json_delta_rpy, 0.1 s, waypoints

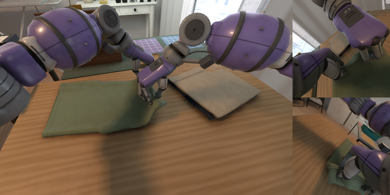R 494 -118 83, 0 0 -100, 4 100 0, 4, tips 14 31 125, 21 49 125, 7 51 125, -13 49 122. L 608 -123 84, 0 0 -100, 4 100 0, 3, tips 19 -40 123, 25 -59 126, 4 -56 125, -13 -52 121. Base. Head -16 45. Camera 218 -22 384, 68 -19 -71, -27 -96 0

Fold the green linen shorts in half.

{"right": {"position": {"x": 0.3, "y": 0.9, "z": 0.9}, "grip": 0.00, "thumb": {"thumb_x": 6.8, "thumb_y": 42.3, "thumb_z": -20.8}, "index": {"index_x": -3.5, "index_y": -24.2, "index_z": -13.1}, "middle": {"middle_x": -2.5, "middle_y": -12.1, "middle_z": -6.5}, "ring": {"ring_x": 0.4, "ring_y": -1.7, "ring_z": -0.8}}, "left": {"position": {"x": 0.4, "y": 1.4, "z": 0.9}, "grip": 0.01, "thumb": {"thumb_x": 1.7, "thumb_y": -34.9, "thumb_z": -19.2}, "index": {"index_x": -5.6, "index_y": 23.6, "index_z": -11.0}, "middle": {"middle_x": 0.8, "middle_y": 10.5, "middle_z": -5.1}, "ring": {"ring_x": 0.0, "ring_y": 0.1, "ring_z": 0.0}}, "base": {"forward": -0.3, "left": 0.5, "turn_left": 0.0}}
